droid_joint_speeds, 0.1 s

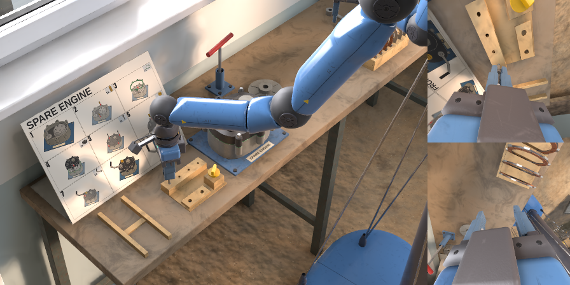R joints 21 6 104 0 -110 44, 441 -355 187, 0 0 -100, -91 -42 0, 64. L joints 25 21 62 0 -83 -150, 511 413 68, 0 0 -100, -82 58 0, 9. Torso joints 830. Base. Camera -382 1313 1402, 46 -56 -70, -78 -63 0

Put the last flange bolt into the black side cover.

[0.00, 0.01, -0.02, 0.00, 0.01, 0.00, 0.32, -0.26, -0.11, 0.49, 0.00, -0.37, 0.00, 1.00, 0.000, 0.000, 0.000, 0.00]
